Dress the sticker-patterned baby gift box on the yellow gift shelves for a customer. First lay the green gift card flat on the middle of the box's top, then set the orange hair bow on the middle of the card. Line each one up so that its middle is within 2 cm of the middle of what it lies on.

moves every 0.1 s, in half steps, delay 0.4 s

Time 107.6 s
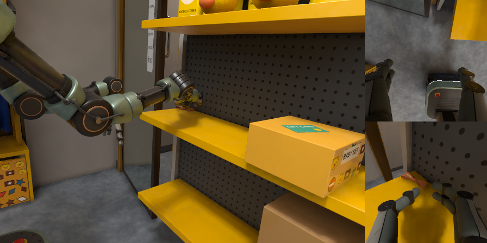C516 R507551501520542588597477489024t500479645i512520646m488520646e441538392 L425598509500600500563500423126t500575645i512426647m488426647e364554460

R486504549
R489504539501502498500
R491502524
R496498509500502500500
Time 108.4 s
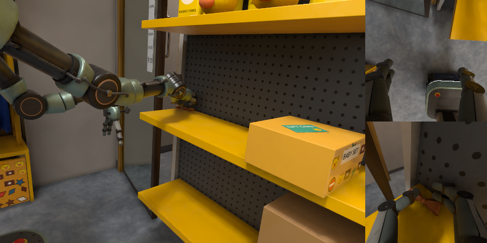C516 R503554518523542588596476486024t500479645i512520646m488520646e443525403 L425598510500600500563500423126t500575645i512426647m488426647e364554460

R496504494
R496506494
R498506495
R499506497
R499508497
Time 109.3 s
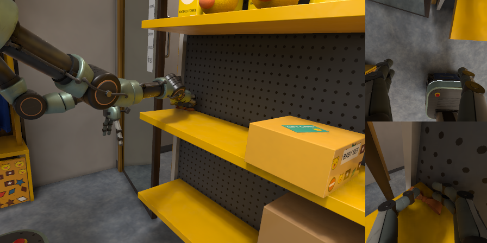C516 R503556518523542588596477485023t500479645i512520646m488520646e443525402 L425598509500600500563500423126t500575645i512426647m488426647e364554460

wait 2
R504498478500498500500
R509498456500494500500
R516498441500492500500
R518498438500492500500
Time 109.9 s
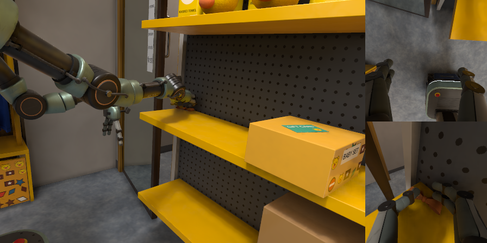C516 R503556518523542588596477486024t500479645i512520646m488520646e443525402 L425598510500600500563500423126t500575645i512426647m488426647e364554460

R520498437500492500500
R522498438500492500500
R526496439500494500500
R527498437500494500500
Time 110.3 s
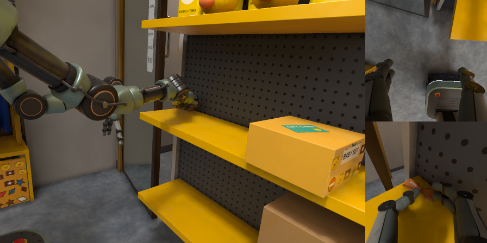C516 R506556508519543588597477490024t500479645i512520646m488520646e442534396 L425598509500600500563500423126t500575645i512426647m488426647e364554460

R528498438500494500500
R530500439502492501500
R529498447
R524496454500496500500
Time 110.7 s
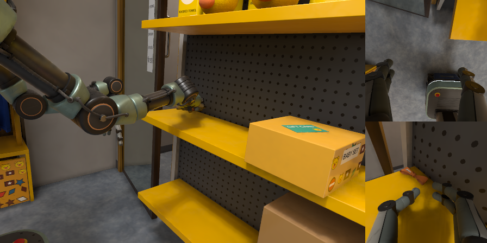C516 R511555496515543589597477495024t500479645i512520646m488520646e445539388 L425598509500600500563500423126t500575645i512426647m488426647e364554460

R513484471
R505474489500498500500
R498478499
hold
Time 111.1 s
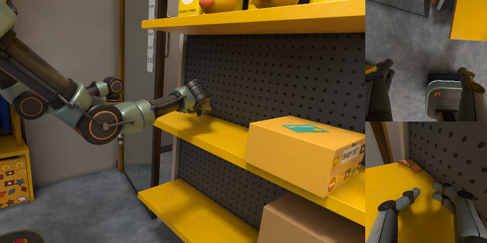C516 R517556485511542590597477498024t500479645i512520646m488520646e450541381 L425598509500600500563500423126t500575645i512426647m488426647e364554460

hold
hold
R501488483496498500500t500491500i500509500m500509500 L506472496504506491500t500492500i500509500m500509500
R501476463491496500500t500483500i500517500m500517500 L514442493511514481500t500488500i500512500m500512500
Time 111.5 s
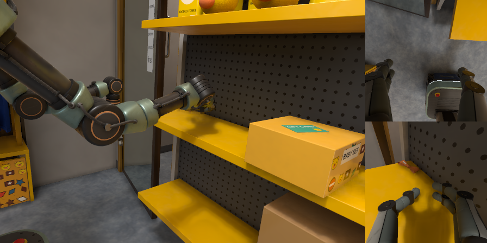C516 R517552483511542590597477499024t500479645i512520646m488520646e451541380 L425598509500600500563500423126t500575645i512426647m488426647e364554460

R500472452487496500500t500476500i500524500m500524500 L523414489515520472500t500489500i500511500m500511500
R497476448483494503500t500476500i500524500m500524500 L526400488518524466500t500497500i500501500m500501500
R493482448483494503500 L529392489519526463500t500489502i500508502m500508502
R488486450483494503500 L529396489519526464500t500500499i500502500m500502500
R483492450480494504500 L535396490519524464500t500499499
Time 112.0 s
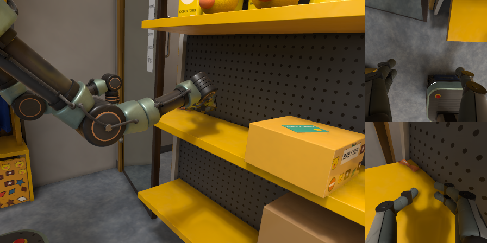C516 R518550479509546588597477502045t500468646i512530647m488530647e452541378 L427591509509600504558499419113t500566646i512436647m488436647e362555457

R483490450480494504500 L543398493519522464500t500498500i500502500m500502500
R483492455481494502500 L559412501519516469500t500484501i500512501m500512501
R484494462484494501500 L580428508515510476500t500497501i500502500m500502500
R490496478490496502500 L595456517511498485500t500505499i500497499m500497499
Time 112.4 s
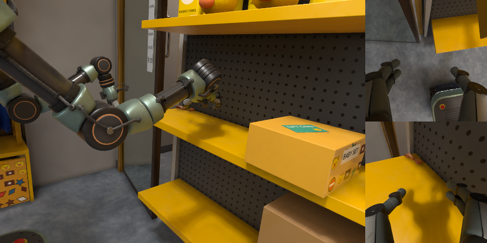C516 R516547468505557582598480508084t500448646i512550647m488550647e455542374 L434569507535593513542497409102t500560646i512441648m488441648e361556456

L604476523508490493500
R498498499 L607490525506486496500
L608492528505484498500
L608496528507482499500
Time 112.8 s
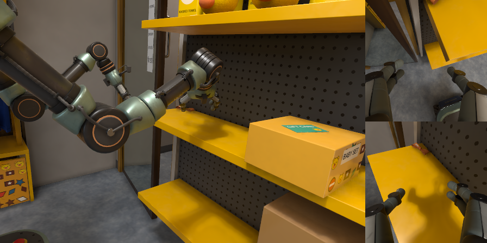C516 R513546460501566575598483514085t500448646i512550647m488550647e456542372 L448553508554582519533501405090t500553647i512446648m488446648e371552455

L605496526507480499500
L598500521506478496500
L590500515507476494500
L581506506508472493500
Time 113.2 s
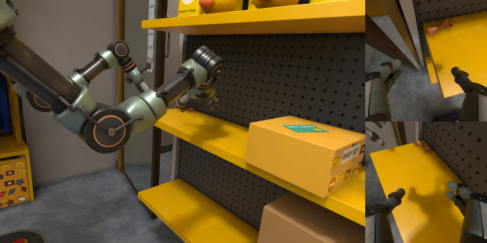C516 R513546459500567574598484515085t500448646i512550646m488551647e456542372 L470550514553580528542504409103t500561646i512441647m488441647e386541455

L572506500508470493500
L561508497508470493500
L548506496506474492500
L528504497505484494500
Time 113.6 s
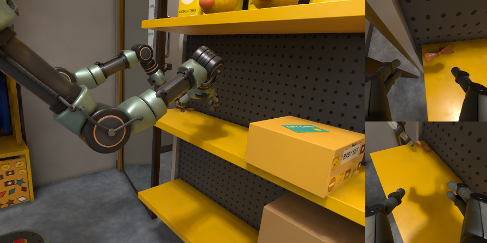C516 R513546459500567574598484515085t500448646i512550646m488551647e456542372 L488550518550578538553507416103t500561646i512441647m488441647e395531456

hold
hold
hold
hold
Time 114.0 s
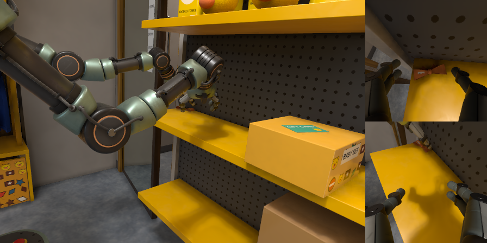C516 R513546459500567574598484515085t500448646i512550646m488551647e456542372 L503552518544573552570508429103t500561646i512441647m488441647e404516456

hold
L494498499
hold
L495496497
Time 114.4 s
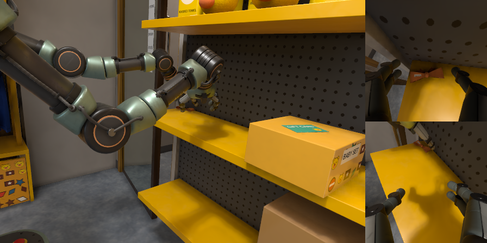C516 R513546459500567574598484515085t500448646i512550646m488551647e456542372 L503552518544572553571508430103t500561646i512441647m488441647e404516456

hold
hold
L497510501
L497522501
L498526504
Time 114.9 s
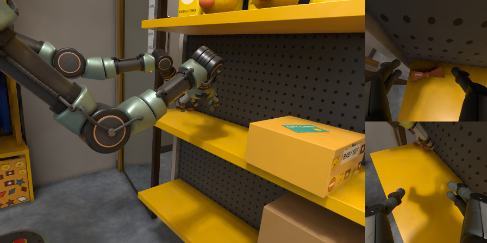C516 R513546459500567574598484515085t500448646i512550646m488551647e456542372 L503552518544572553571508430103t500561646i512441647m488441647e403517456

L497522501
L497516501
L496512498
L498504499
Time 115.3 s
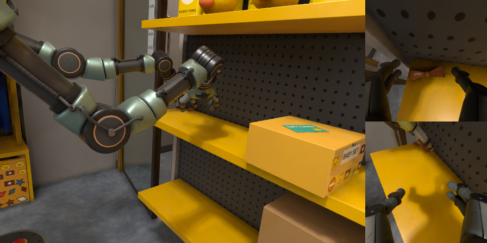C516 R513546459500567574598484515085t500448646i512550646m488551647e456542372 L503555518544572553571508430103t500561646i512441647m488441647e403517456

hold
hold
hold
hold
